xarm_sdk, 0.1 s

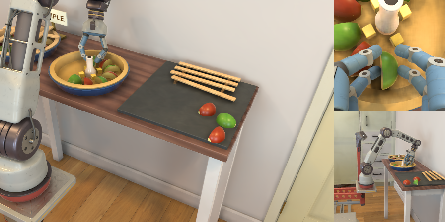R 781 45 46, -43 -12 -90, -46 88 10, 17, tips 19 -17 146, 18 16 145, -18 20 146, -18 -21 146. Base. Camera -177 -669 683, 75 30 -60, 42 -91 7
arm.set_servo_cartesian([780.9, 44.7, 45.9, 173.7, -25.6, -149.4])
arm.set_gripper_position(116)
arm.move_thumb(18.7, -17.4, 145.7)
arm.move_index(18.4, 15.7, 145.4)
arm.move_middle(-18.4, 19.9, 146.3)
arm.move_ring(-18.4, -20.6, 146.5)
base.move(0.0, 0.0, 0.0)

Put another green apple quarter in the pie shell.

arm.set_servo_cartesian([781.0, 44.7, 42.9, 173.7, -25.5, -149.5])
arm.set_gripper_position(220)
arm.move_thumb(18.7, -24.7, 146.2)
arm.move_index(18.4, 24.7, 146.4)
arm.move_middle(-18.4, 24.5, 146.4)
arm.move_ring(-18.4, -24.1, 146.5)
base.move(0.0, -0.1, 0.0)
